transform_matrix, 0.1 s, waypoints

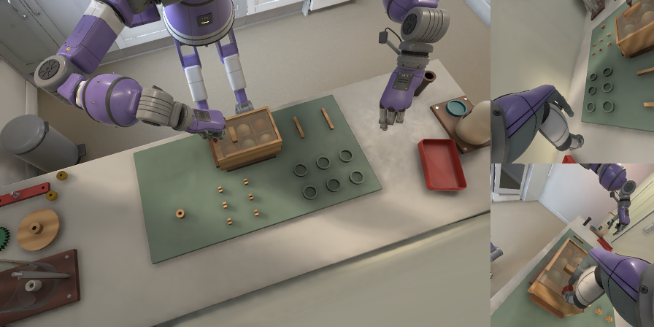R 487 -87 122, 7 0 -100, 0 100 0, 7, tips 16 31 124, 17 61 125, 7 45 62, -10 43 55. L 617 362 177, 24 20 -95, -64 76 0, 25, tips 16 -19 124, 15 -74 125, 6 -43 74, -10 -40 66. Base. Camera 888 -88 825, -38 8 -92, 30 95 -4
right matrix: -0.998 0.005 0.066 0.487 0.005 1.000 0.001 -0.087 -0.066 0.001 -0.998 0.122; gripper: 0.007; thumb: 0.016 0.031 0.124; index: 0.017 0.061 0.125; middle: 0.007 0.045 0.062; ring: -0.010 0.043 0.055
left matrix: -0.726 -0.645 0.239 0.617 -0.613 0.764 0.200 0.362 -0.312 -0.002 -0.950 0.177; gripper: 0.025; thumb: 0.016 -0.019 0.124; index: 0.015 -0.074 0.125; middle: 0.006 -0.043 0.074; ring: -0.010 -0.040 0.066
base: 0.000 0.000 0.000

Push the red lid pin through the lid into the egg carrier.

right matrix: -1.000 0.005 0.031 0.486 0.005 1.000 0.001 -0.087 -0.031 0.001 -1.000 0.134; gripper: 0.008; thumb: 0.016 0.030 0.124; index: 0.017 0.062 0.125; middle: 0.007 0.045 0.063; ring: -0.010 0.043 0.056
left matrix: -0.726 -0.645 0.240 0.617 -0.613 0.764 0.200 0.362 -0.312 -0.002 -0.950 0.177; thumb: 0.015 -0.019 0.124; middle: 0.006 -0.044 0.074
